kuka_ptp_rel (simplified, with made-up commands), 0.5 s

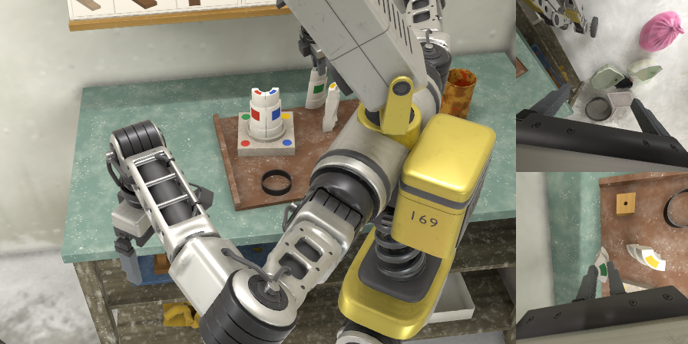R joints 91 74 -113 79 80 -71 -43, 413 -555 164, -2 -24 -97, -79 60 -13, 20. L joints 20 117 3 127 125 -93 33, 270 342 433, 0 0 -100, 0 100 0, 110. Torso joints 481. Base. Camera -193 820 1216, 36 -62 -70, -87 -49 -2

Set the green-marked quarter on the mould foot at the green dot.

R: PTP_REL {A1 3.28, A2 2.13, A3 4.33, A4 13.13, A5 1.20, A6 -7.83, A7 33.85}
R: GRIP(10.3)
L: PTP_REL {A1 -0.22, A2 -0.14, A3 -0.19, A4 0.20, A5 -0.33, A6 0.32, A7 0.11}
SET_torso({t1 2.3})
